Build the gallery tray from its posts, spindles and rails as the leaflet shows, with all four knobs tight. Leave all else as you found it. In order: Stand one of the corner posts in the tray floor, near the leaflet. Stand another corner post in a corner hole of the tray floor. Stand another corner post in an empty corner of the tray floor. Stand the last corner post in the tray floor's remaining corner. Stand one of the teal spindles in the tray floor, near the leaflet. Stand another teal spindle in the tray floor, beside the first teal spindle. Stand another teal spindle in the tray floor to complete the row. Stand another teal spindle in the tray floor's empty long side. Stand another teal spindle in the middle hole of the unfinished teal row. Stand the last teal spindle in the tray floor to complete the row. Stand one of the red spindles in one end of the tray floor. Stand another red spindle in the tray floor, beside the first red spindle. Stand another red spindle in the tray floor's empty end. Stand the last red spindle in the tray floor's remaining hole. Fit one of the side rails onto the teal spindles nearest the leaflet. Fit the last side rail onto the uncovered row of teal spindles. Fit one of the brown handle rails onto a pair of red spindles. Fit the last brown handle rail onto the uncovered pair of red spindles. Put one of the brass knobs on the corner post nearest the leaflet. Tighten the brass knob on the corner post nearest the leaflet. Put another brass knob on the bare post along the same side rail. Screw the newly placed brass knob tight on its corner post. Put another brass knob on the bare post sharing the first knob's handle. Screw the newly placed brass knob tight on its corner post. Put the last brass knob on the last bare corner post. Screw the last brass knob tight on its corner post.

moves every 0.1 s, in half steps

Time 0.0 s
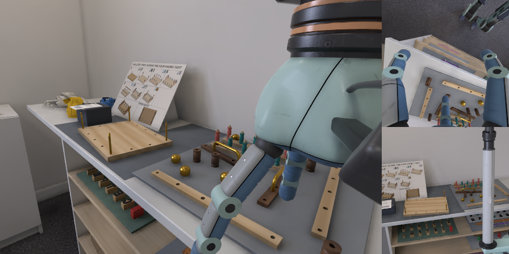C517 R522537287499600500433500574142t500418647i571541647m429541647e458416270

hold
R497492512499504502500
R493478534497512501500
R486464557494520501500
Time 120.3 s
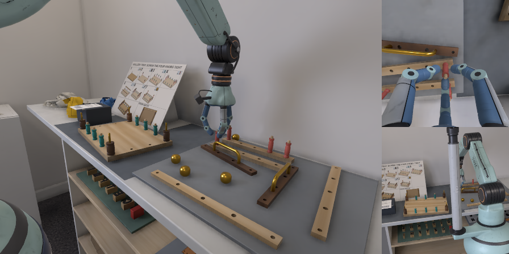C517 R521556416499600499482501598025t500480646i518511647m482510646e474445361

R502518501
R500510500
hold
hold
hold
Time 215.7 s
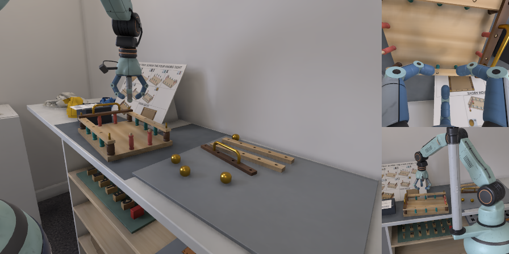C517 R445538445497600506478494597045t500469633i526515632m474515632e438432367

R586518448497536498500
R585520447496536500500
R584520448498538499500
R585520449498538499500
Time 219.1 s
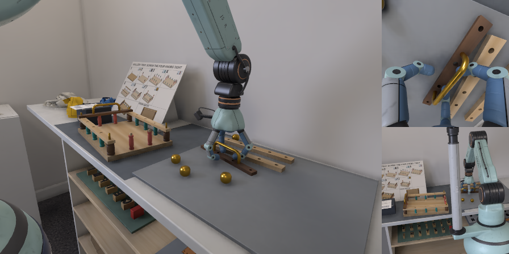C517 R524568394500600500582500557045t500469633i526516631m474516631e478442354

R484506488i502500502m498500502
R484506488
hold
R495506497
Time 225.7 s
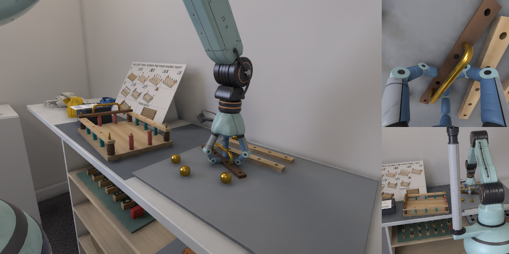C517 R524570390499600499591501540026t500477633i517511632m484511632e479442353

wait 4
Rt500505497i499494498m501496498
hold
hold
Rm500495499
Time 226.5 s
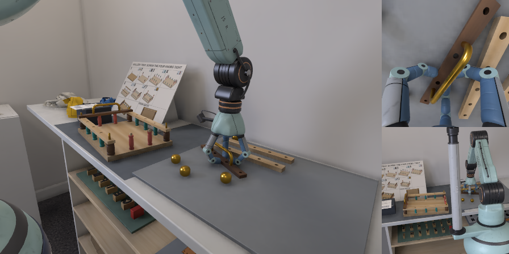C517 R524570390499600499591501540026t500476632i517510632m484510631e479442353

hold
hold
R500496500
R500490500
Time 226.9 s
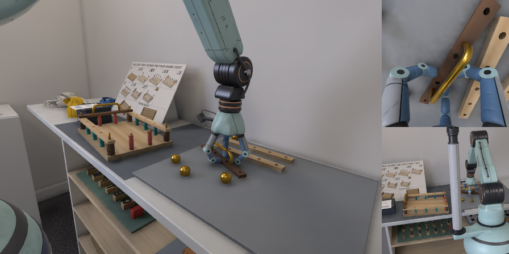C517 R524569390500600499591501541026t500476632i517510632m484510632e479442352

R500482500
R500474500
R500472500
R500474500
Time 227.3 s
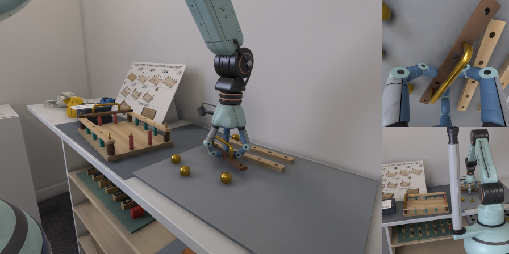C517 R524564391500600499591501541026t500476632i517510632m484510632e478439351

R500482500
hold
R500498500
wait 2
R489480503500492500500t500509495i497494497m502494497
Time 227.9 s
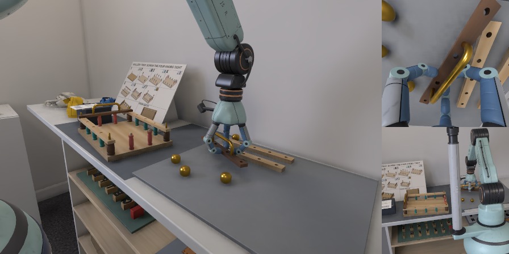C517 R524562390499600499591501541026t500476632i517510632m484510632e477438350

R474462508500480500500
R447460517500456500500i497493497
R423468525500434500500t500507497i493496496m506496496
R408476530500424500500
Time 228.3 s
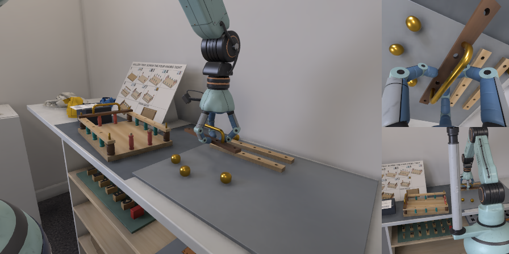C517 R514555394500600499574500567025t500476632i516510632m484510631e469431349

R405480533500420500500
R406482531500418500500i497495497m504495497
R406484531501418503500
R406484531501420503500
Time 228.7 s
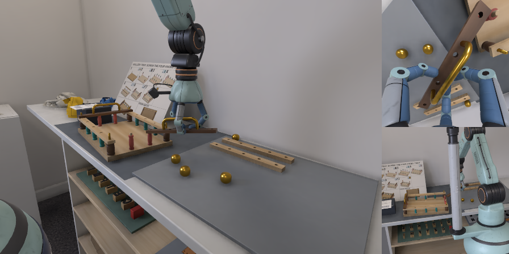C517 R493551401500600500522500598022t500477632i513510630m487511630e458425350

R406484531500420500500t500506497i499496498m502496498
R406484531500420500500
R408484530499422502500t500505497i500497498m501497498
R420490526501430503500t500505498m501497499
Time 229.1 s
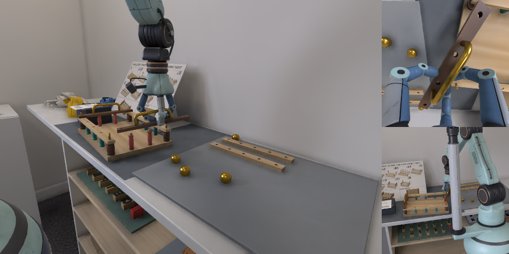C517 R472547408500600500462500592022t500477632i513511630m487511630e449422350

R435498521501444503500i500497499m500497499
R458508514500464500500
R479516508500482500500m501496499
R492512502501494503500
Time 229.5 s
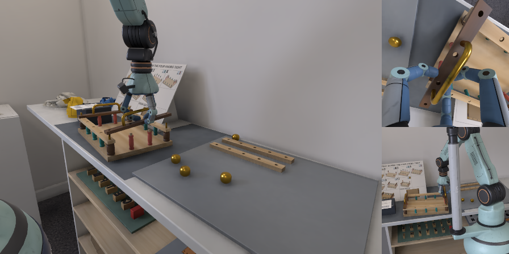C517 R462548412500600500436500577022t500477632i513511630m486511630e445422353

hold
R500500500
hold
hold
hold
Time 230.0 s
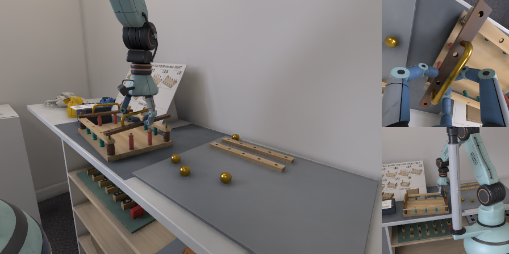C517 R462549412499600500436499576022t500477632i513511630m486511631e446423353

R502498501
R502496501498500503500t500504498m500496499
R502500501495502509500i500497499
R503508502494502513500
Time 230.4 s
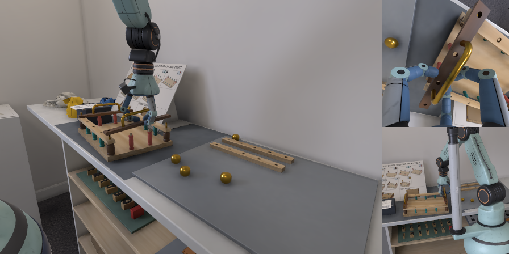C517 R462549412495600498436498577022t500477632i513511630m486511631e446423354

R503508502495502511500
R502506501497502508500
hold
R500500500499500502500
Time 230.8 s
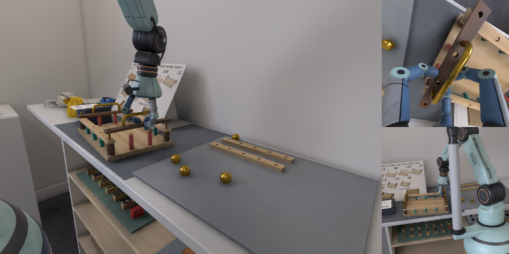C517 R462550412490599497437496578022t500477632i513511630m486511631e448425355

hold
hold
hold
R499500497502500504500
